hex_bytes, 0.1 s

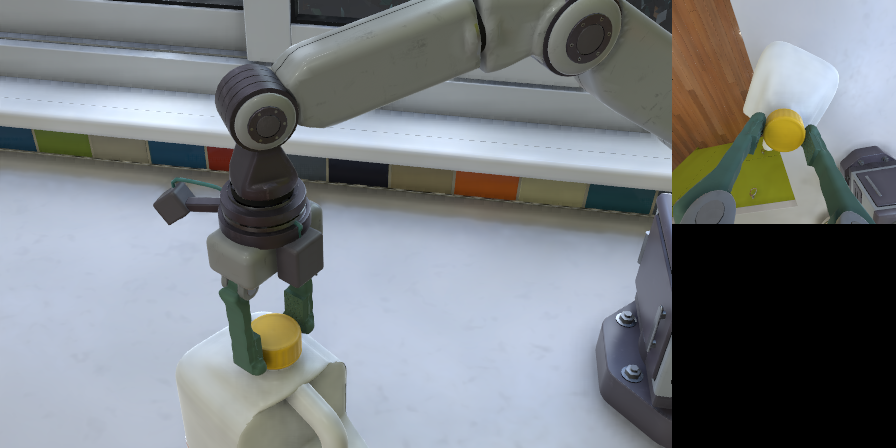R -54 491 485, 1 100 -1, 63 0 78, 46. Camera 778, 0 61 79, 100 0 0

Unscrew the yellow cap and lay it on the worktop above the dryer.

8038027D78107FB54CA41
